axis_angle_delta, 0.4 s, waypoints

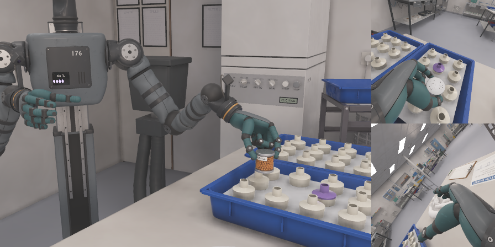R 425 -19 1043, 47 88 -5, 88 -47 2, 96, tips 15 -12 123, 21 106 124, 4 106 125, -13 107 122, -28 104 102. L 514 448 901, 69 -10 -72, -14 -99 1, 27, tips 15 -17 124, 15 -73 125, 6 -45 63, -10 -43 56, -22 -41 51. Camera 1330 -11 1200, -93 29 -23, 30 95 -1

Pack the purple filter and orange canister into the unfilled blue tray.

right position: 0.0 0.0 -0.1
left position: 1.9 5.7 -0.9; rotation: 0.12 -0.02 0.99 4.1; gripper: 1.1; thumb: 0.2 -2.1 -0.4; index: 0.2 2.0 -0.5; middle: 0.0 0.1 0.1; ring: 0.0 0.0 0.0; little: 0.1 0.1 0.1
